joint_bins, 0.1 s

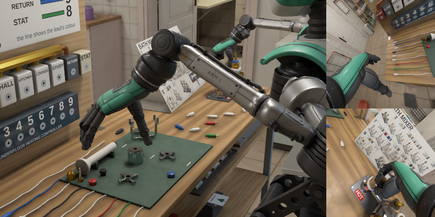R joints 84 83 -79 72 113 -59 -43, 509 -541 127, 0 0 -100, 91 42 -1, 40, tips 15 19 124, 24 74 125, 6 75 125, -10 43 56, -22 42 50. L joints 101 121 -68 130 83 -81 36, 312 493 274, 1 0 -100, -88 -47 -1, 96, tips 15 12 123, 21 -106 124, 4 -106 125, -13 -107 122, -28 -104 102. Torso joints 270. Base. Camera -152 1139 648, 46 -81 -36, -87 -49 0

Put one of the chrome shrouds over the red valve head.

128 128 128 128 128 128 128 68 128 128 128 128 128 128 128 128 128 128 128 128 128 128 128 128 128 128 128 128 128 128 255 128 128 128 128 128 128 128 128 128 128 128 128 128 128 128 128 128 128 128
